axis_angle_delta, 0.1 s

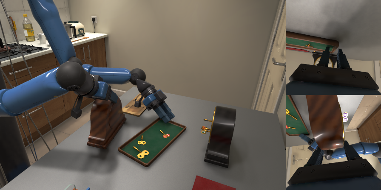R 484 81 156, -10 76 -64, -99 -13 0, 65. L 676 250 25, 74 -17 -65, 22 98 -1, 27. Base. Camera 892 -471 493, -38 82 -44, 91 42 0

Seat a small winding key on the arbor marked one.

right position: 0.0 0.0 -0.2; rotation: -0.09 0.43 0.90 0.4; gripper: 5.7
left position: 0.0 0.0 0.0; gripper: 0.0
base: 0.0 0.0 0.0
